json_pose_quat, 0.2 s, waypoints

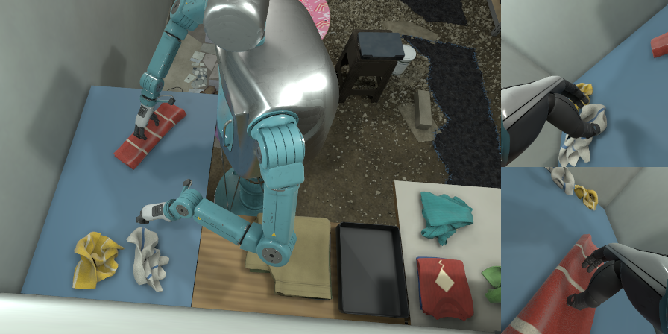R 416 -221 35, 0 0 -100, 76 65 0, 64, tips 15 7 124, 21 86 125, 4 86 125. L 416 198 143, 17 -2 -99, -98 14 -17, 48, tips 15 -15 125, 21 -78 126, 4 -78 126. Base. Camera 190 540 1213, -11 -39 -92, -97 24 2
{"right": {"position": [0.416, -0.221, 0.035], "rotation": [0.001, -0.417, -0.909, 0.000], "gripper": 0.064, "thumb": [0.015, 0.007, 0.124], "index": [0.021, 0.086, 0.125], "middle": [0.004, 0.086, 0.125]}, "left": {"position": [0.416, 0.198, 0.143], "rotation": [0.056, -0.653, 0.752, -0.064], "gripper": 0.048, "thumb": [0.015, -0.015, 0.125], "index": [0.021, -0.078, 0.126], "middle": [0.004, -0.078, 0.126]}, "base": [0.000, 0.000, 0.000]}

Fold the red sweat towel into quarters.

{"right": {"position": [0.416, -0.221, 0.026], "rotation": [0.000, -0.417, -0.909, 0.000], "middle": [0.004, 0.087, 0.125]}}
